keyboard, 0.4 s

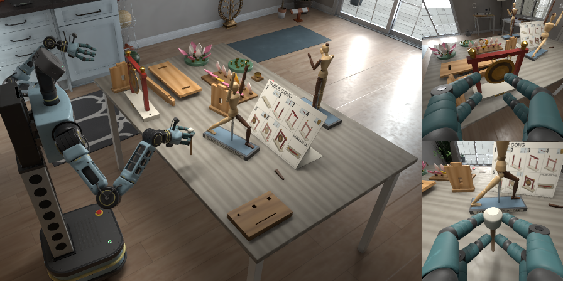R -92 1079 1409, 64 42 64, 71 0 -71, 22, tips 19 -19 131, 19 20 131, -19 10 128, -19 -9 128. L -641 934 1943, 91 38 16, 17 0 -98, 34, tips 18 25 131, 19 -25 131, -19 -25 131, -19 25 131. Base. Camera 1266, 1 62 79, 100 -1 0

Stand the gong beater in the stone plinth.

R> a49 f1 w80 q10 x14 thumb 0 -4 2 index 0 8 3 middle 0 8 3 ring 0 -8 3
